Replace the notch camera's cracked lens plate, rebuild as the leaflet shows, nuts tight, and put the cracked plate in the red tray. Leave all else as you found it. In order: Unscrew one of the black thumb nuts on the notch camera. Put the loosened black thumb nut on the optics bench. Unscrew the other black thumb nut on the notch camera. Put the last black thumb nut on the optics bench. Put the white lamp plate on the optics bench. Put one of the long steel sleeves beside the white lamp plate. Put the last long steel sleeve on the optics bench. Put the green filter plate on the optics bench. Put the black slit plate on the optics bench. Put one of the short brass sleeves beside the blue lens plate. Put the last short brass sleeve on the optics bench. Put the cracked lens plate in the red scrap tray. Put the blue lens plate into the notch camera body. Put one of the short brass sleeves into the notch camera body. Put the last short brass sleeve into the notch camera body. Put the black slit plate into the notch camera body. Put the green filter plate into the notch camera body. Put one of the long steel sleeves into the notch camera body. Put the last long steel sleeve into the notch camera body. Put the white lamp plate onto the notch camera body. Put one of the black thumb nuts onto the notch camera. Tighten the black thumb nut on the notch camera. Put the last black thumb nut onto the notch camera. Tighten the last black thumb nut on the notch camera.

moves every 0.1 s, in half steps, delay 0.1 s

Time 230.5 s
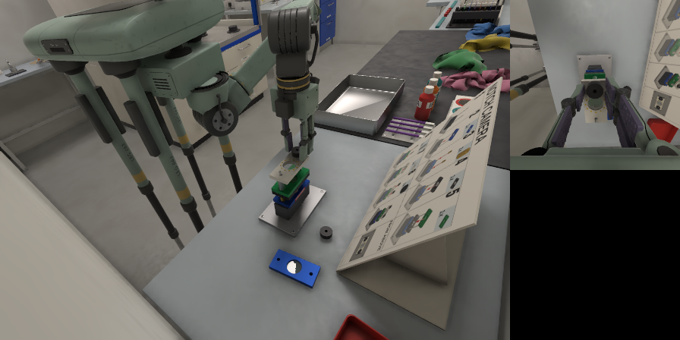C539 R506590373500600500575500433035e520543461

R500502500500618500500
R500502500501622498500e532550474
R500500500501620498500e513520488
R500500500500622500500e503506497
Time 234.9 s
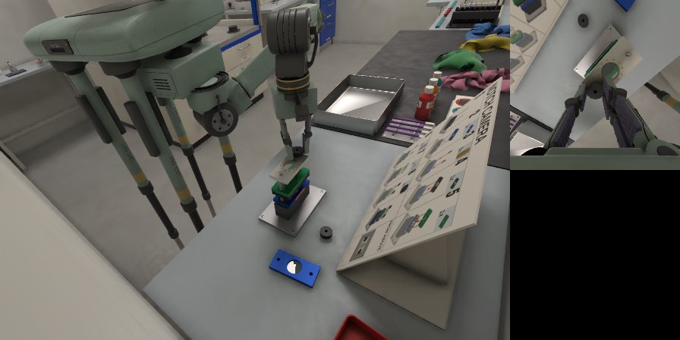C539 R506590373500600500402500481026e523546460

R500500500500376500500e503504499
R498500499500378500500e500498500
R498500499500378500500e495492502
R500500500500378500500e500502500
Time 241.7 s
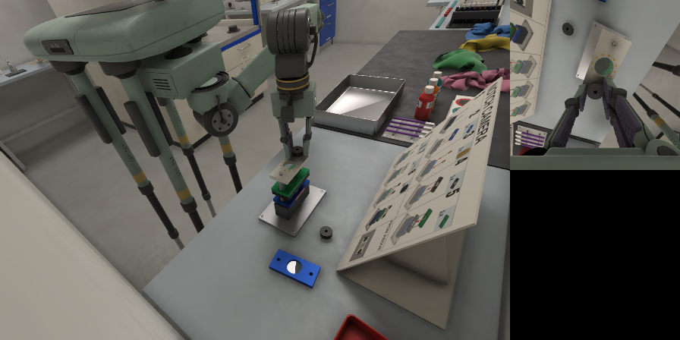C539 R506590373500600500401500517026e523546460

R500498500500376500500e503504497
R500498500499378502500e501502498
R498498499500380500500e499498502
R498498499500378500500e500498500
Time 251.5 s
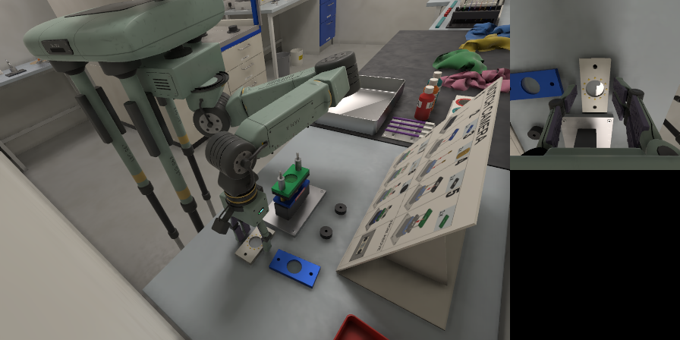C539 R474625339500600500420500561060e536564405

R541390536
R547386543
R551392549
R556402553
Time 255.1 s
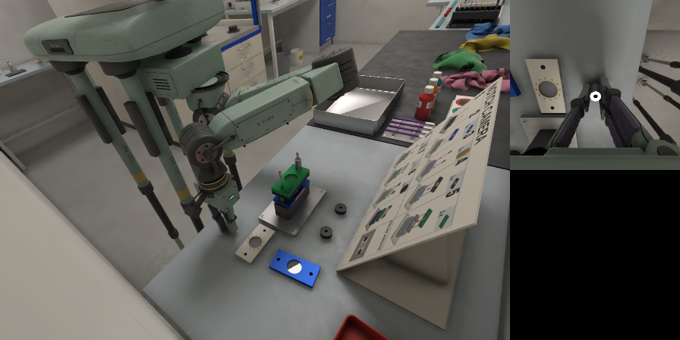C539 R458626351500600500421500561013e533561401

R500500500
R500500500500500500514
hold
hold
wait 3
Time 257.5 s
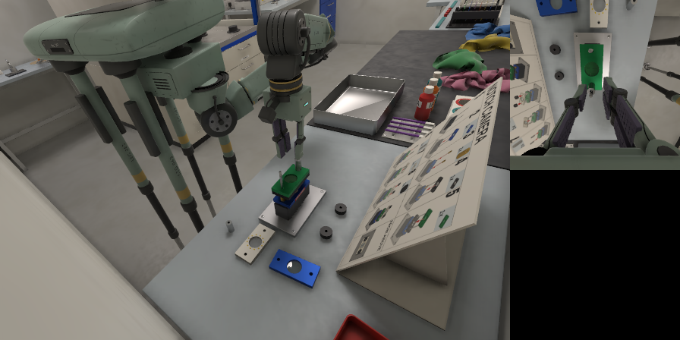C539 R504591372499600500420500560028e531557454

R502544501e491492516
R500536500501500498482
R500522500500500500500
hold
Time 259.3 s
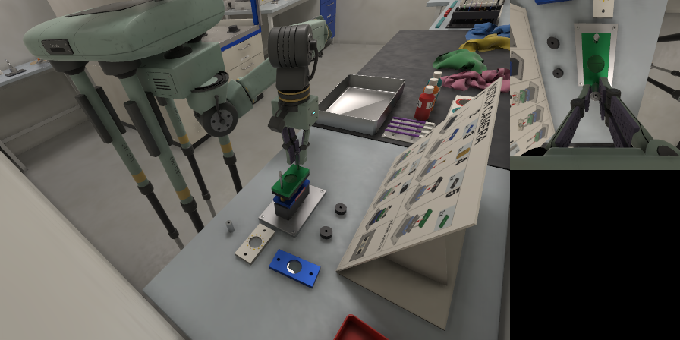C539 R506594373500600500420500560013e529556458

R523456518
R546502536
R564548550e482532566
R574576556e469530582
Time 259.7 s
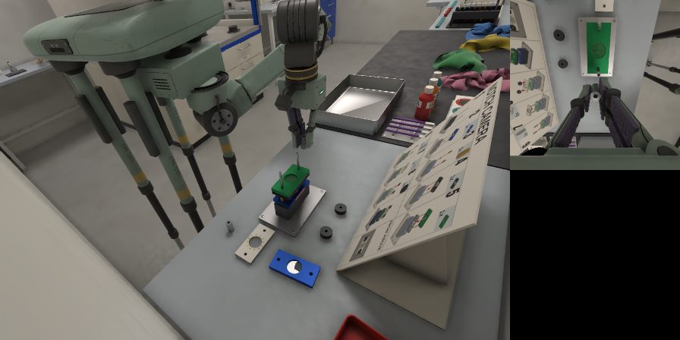C539 R512588378500600500420500560013e527555461

R575586559e460524581
R578590562e463536574
R580590563e472554562
R577590560501502498500
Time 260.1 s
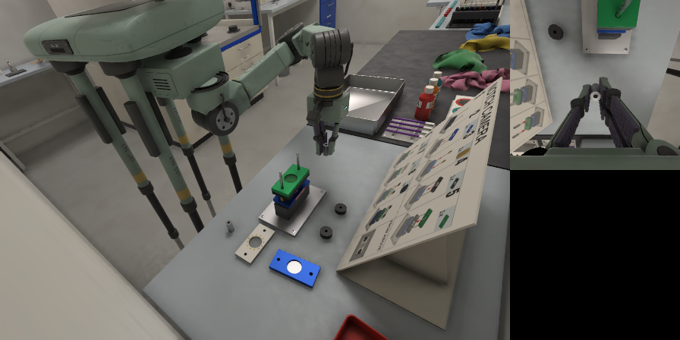C539 R529607391499600500420500560013e520562477

R562582549
R549576539
R527552520
R508528506
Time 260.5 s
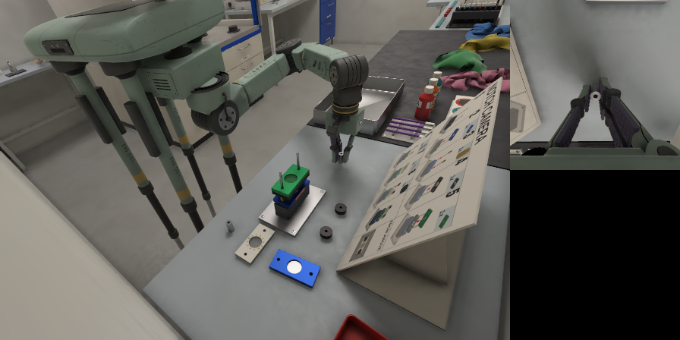C539 R541625401500600500421500561013e516575487

R500512500
hold
hold
R501500498500500500514
hold
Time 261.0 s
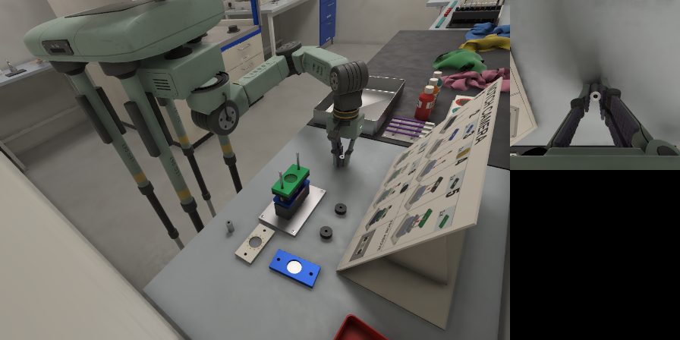C539 R541626401500600500421500561013e516576487

hold
hold
hold
hold
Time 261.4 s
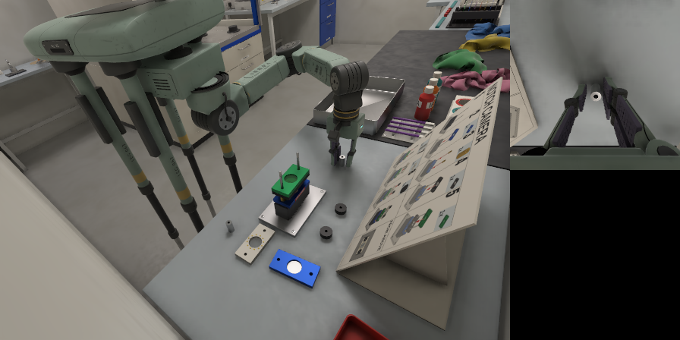C539 R541626401500600500421500561028e516576487

R500494500
R500472500
R496446498500500500533
R477424482
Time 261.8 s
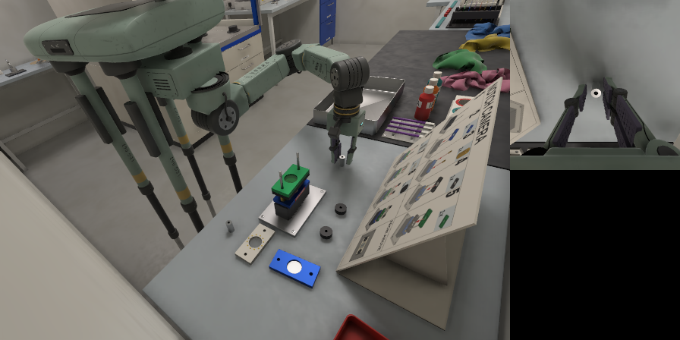C539 R541622401500600500421500561028e516575487

R455412462e505428472
R440408447e508418460
R431414442e511428453
R428414438e512434444
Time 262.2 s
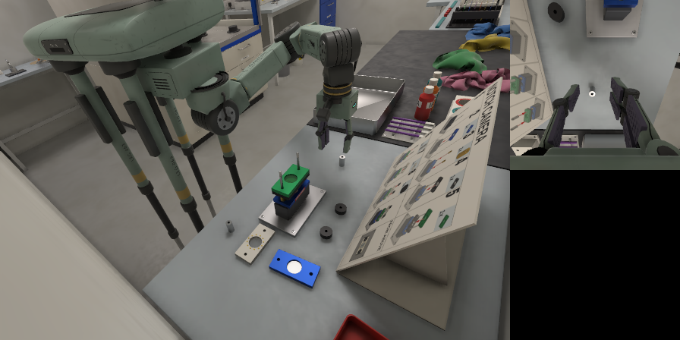C539 R529601390501600500421500561061e518558478

R430416439499498502500e508434443
R424424437
R420442433e514450428
R417484427e537490414
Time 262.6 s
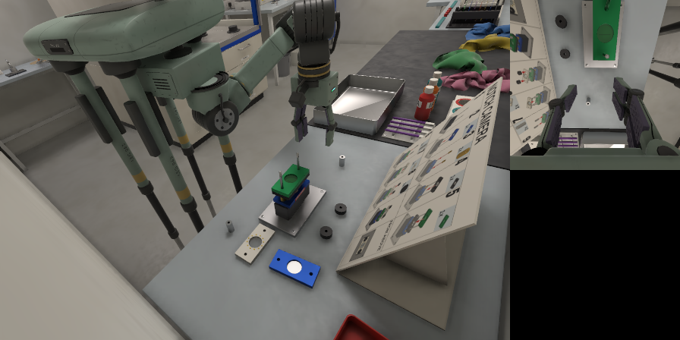C539 R515587379501600500420500560061e519547469

R420530431e548514414
R441568450e552544431
R466586473e541554458
R487578488
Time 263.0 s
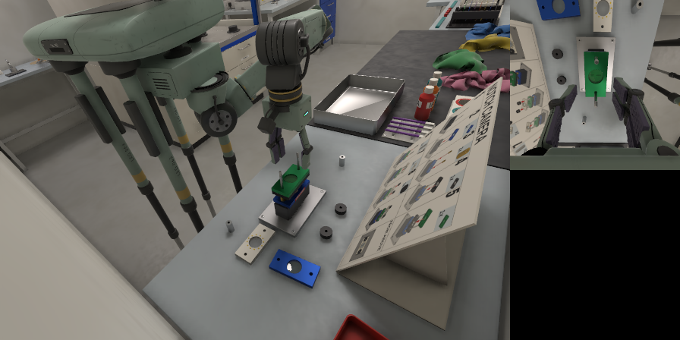C539 R500597366500600501420500560061e530551450

R497554497499500502478
R498526499
hold
R500502500
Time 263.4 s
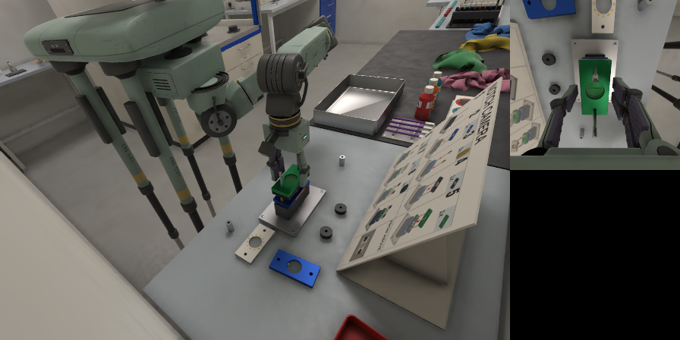C539 R500604365500600500420500560054e531554449

hold
hold
hold
hold
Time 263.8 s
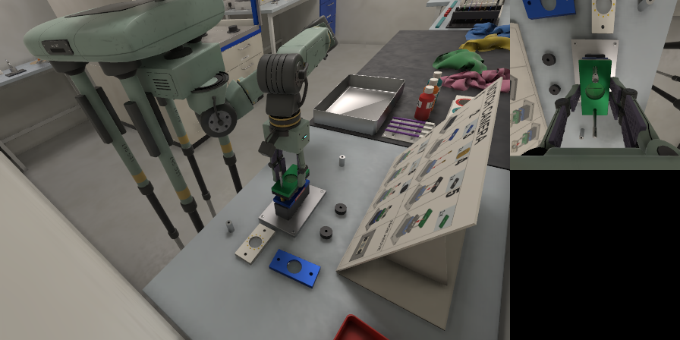C539 R500604365500600500420500560048e531554449

hold
hold
R502474501
R502444501
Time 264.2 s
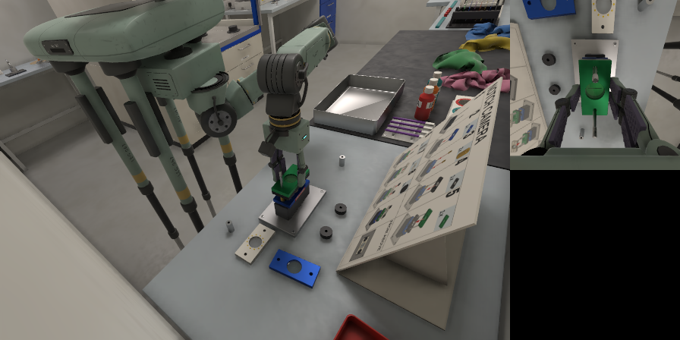C539 R500604365500600500420499560047e531554449

R500418500
R504408502
R529430508
R560460516
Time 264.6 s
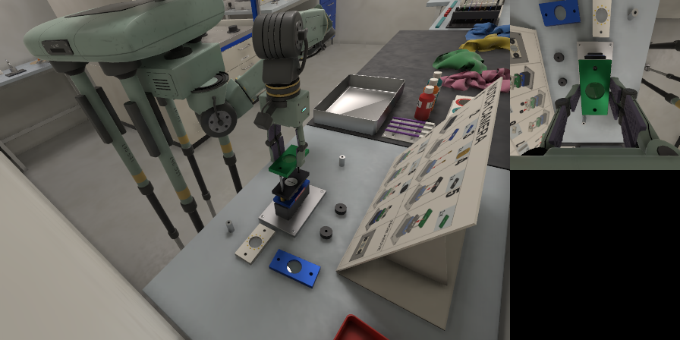C539 R501587365500600500420500560047e529549449

R584490521500500500500
R592518523
R590550522
R582576521e499534539
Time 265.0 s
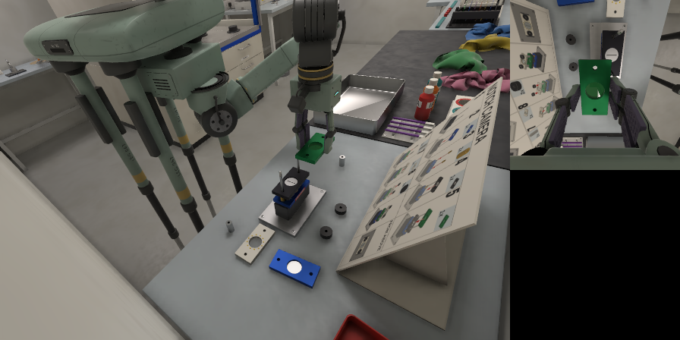C539 R518587370499600500420499560047e529553454

R569594517e492522540
R559600515e497532533
R555604514
R553606513
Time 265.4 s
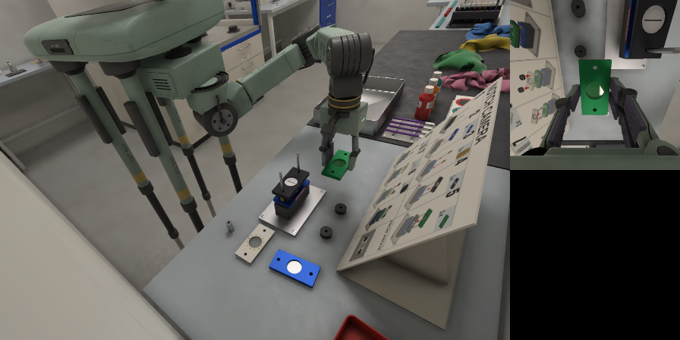C539 R534609374499600500420499560047e529564463

R541594510
R529580508
R516552504499502497500
R506528502
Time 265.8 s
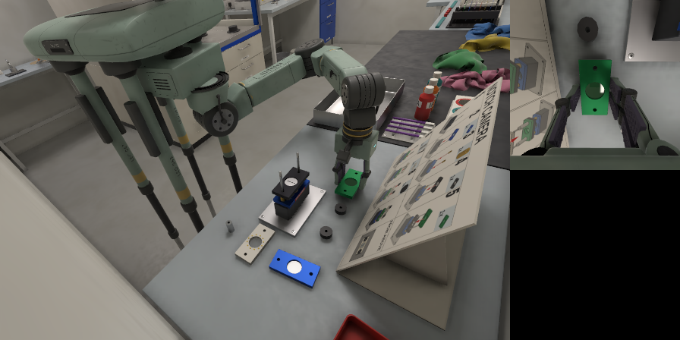C539 R541625376499600500420499560047e530571465

R500510500
R498504499
hold
hold
R500500500500500500513
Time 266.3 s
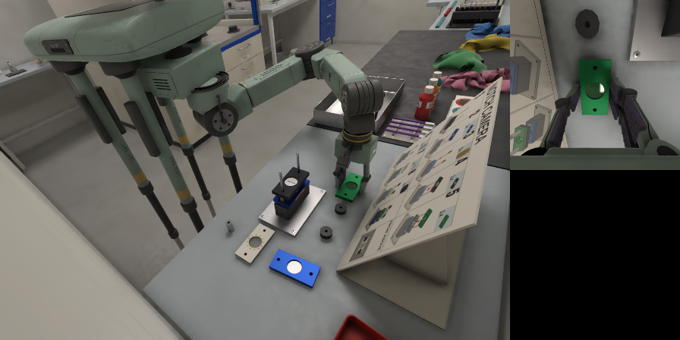C539 R541627376500600500421500561047e530573466

hold
hold
hold
R500498500
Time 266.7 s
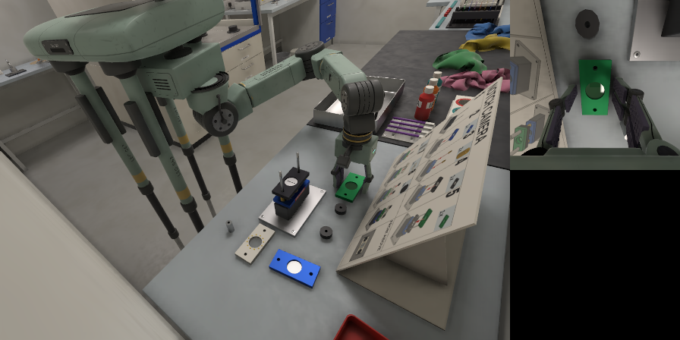C539 R541627376500600500421500561061e530573466

R500490500
R496474498
R484440496
R469410492
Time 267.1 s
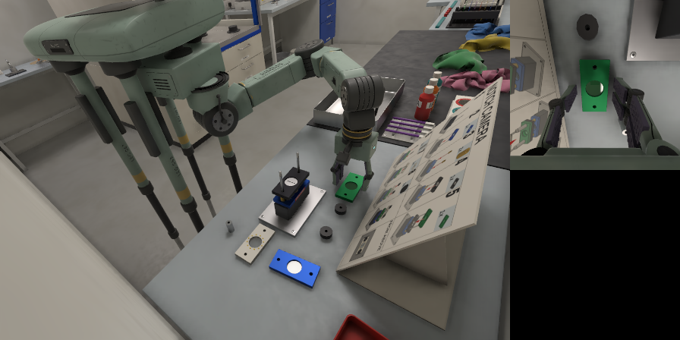C539 R540623376500600500421500561061e530572466

R454392490
R447388487
R443392485
R438394483
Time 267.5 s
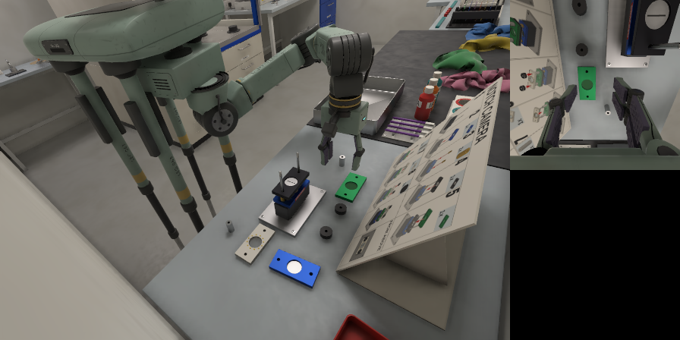C539 R530601373501600500421501561061e528561463

R421418481
R404446476
R397496473502498501500
R402544475
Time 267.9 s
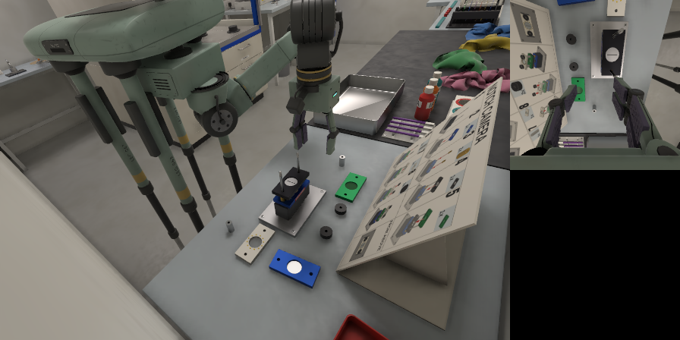C539 R513585369501600500421501561061e526549456

R431580483e529534466
R461594490e538560475
R484580496
R494556500499500502478
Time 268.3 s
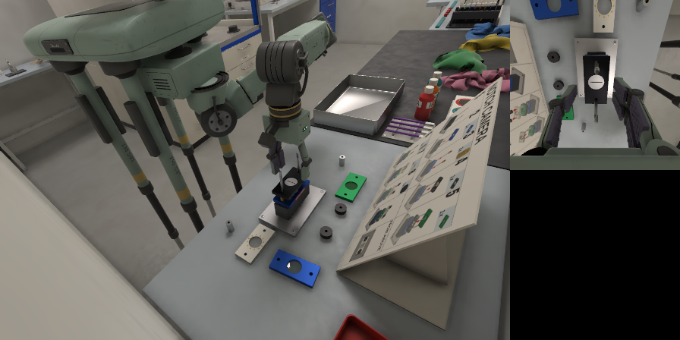C539 R500602365501600501420500560061e530552449

R498526499
R500510500
hold
hold
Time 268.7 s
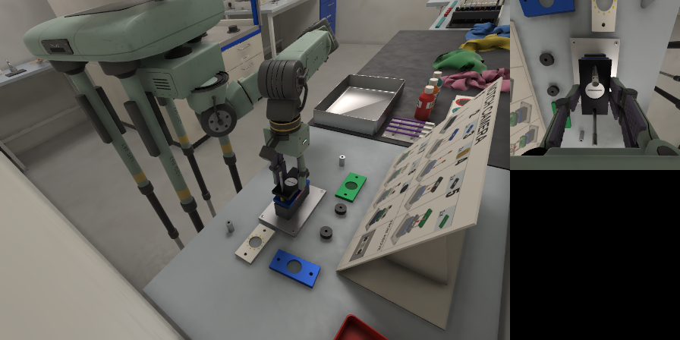C539 R500607365500600500420500560048e532556449

R500500500
hold
hold
hold
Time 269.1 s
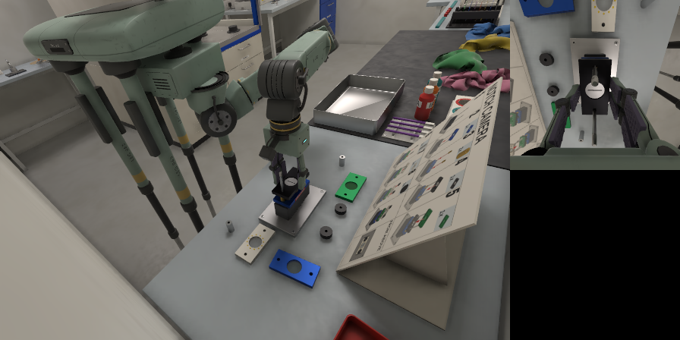C539 R500607365500600500420500560047e532556449

hold
R500484500
R500466500
R500444500
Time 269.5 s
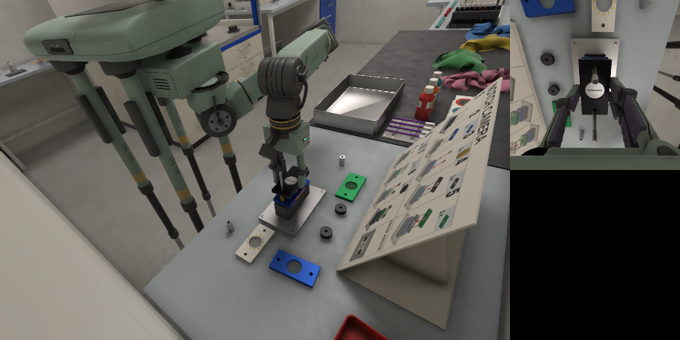C539 R500605365500600500420500560047e532555449

R500430500
R500424500
R503428503
R516440528
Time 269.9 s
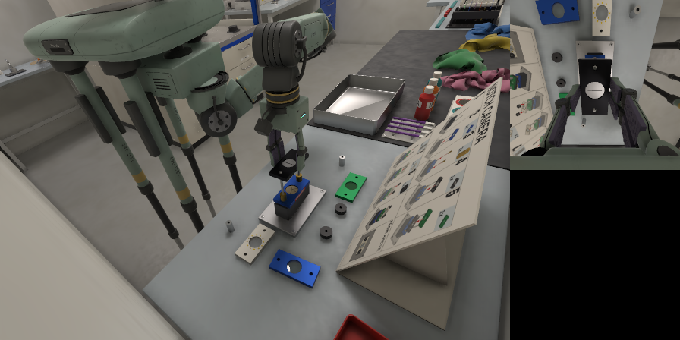C539 R500590366500600500420500560047e529550449

R533458557
R545482581
R551508592e472536601
R550544590e452526612
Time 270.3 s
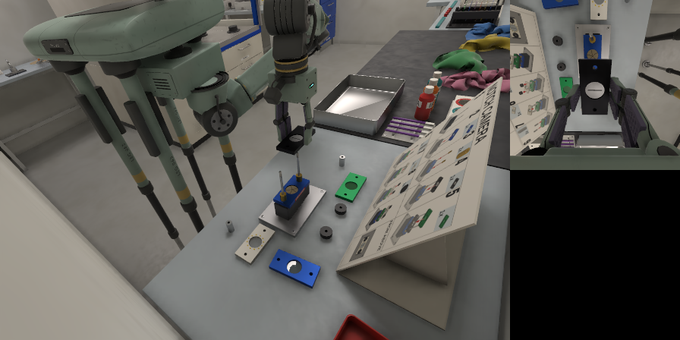C539 R507583379500600499420500560047e527552459

R547572582e443526608
R541592575e436522599
R537602567500502500500e444536583
R531606556e463556565
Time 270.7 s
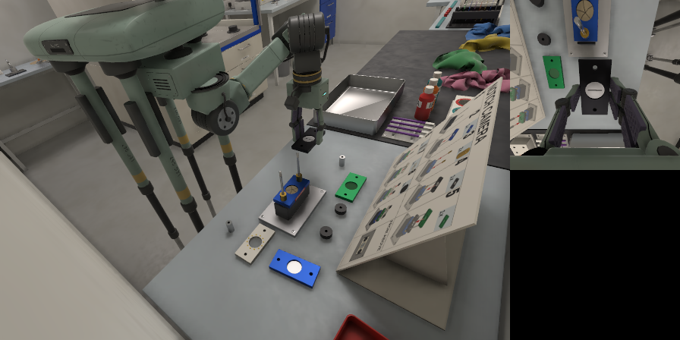C539 R517599396500600500420500560047e515558481

R524608542
R514600525
R504584510
R501558503
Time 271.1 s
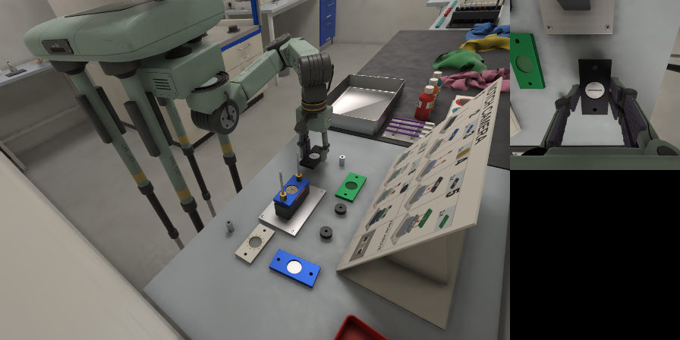C539 R521622404499600500421500561047e509571492

R500528500
R500510500
R500502500
hold
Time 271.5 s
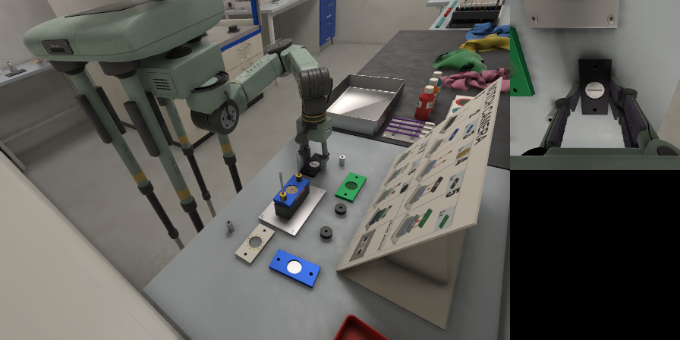C539 R521628404500600500421500561047e509575493

hold
R500500500500500500513
hold
hold
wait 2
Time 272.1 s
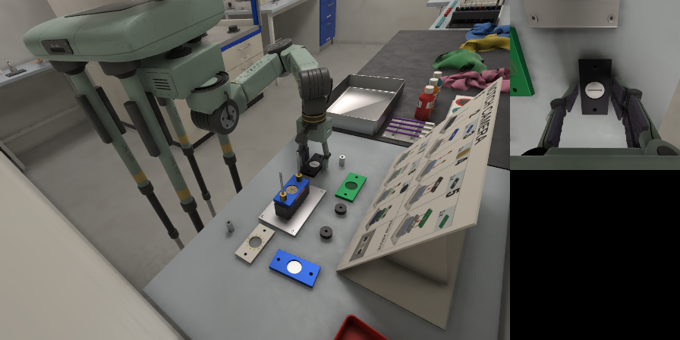C539 R521628404500600500421500561061e509575493

hold
R500494500
R500482500
R495458491500500500468
R485430474
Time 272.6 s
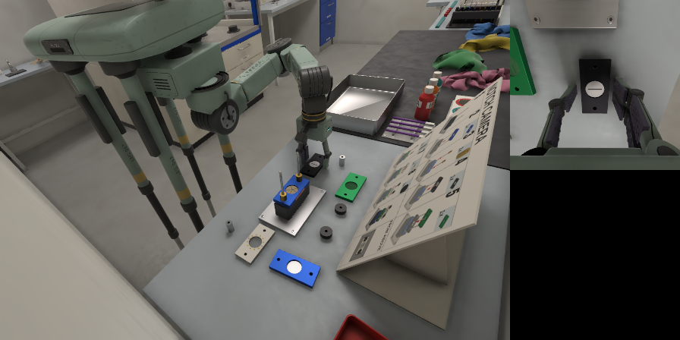C539 R521626404500600500421500561061e509574493

R478408459
R471400449
R466400445
R465400443
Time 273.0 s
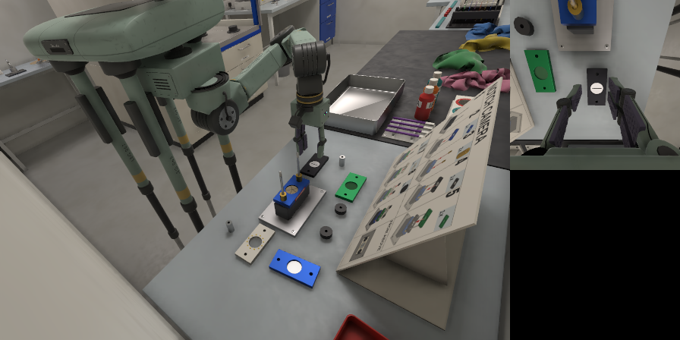C539 R516605395500600500421500561036e515559482

R464404435
R458418429
R451444415e533454403
R444484406e548482388
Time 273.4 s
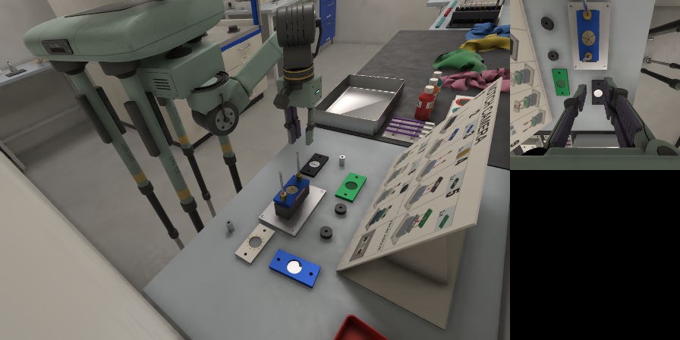C539 R509588383500600500421500561029e518547470

R444522404e557512381
R448550410e557532383
R461572432e540534413
R477590460498498499500e525532454
